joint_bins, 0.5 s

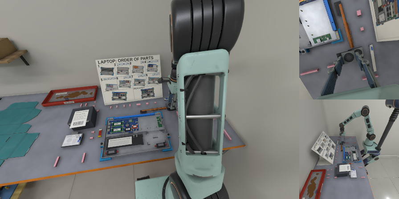R joints -11 23 -26 108 12 51 -111, 478 -85 869, 1 0 -100, 100 0 1, 48. Torso joints 243. Base. Camera 1 123 1384, 71 -10 -69, -14 -99 0

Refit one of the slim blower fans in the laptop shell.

86 95 137 172 109 112 185 69 128 128 128 128
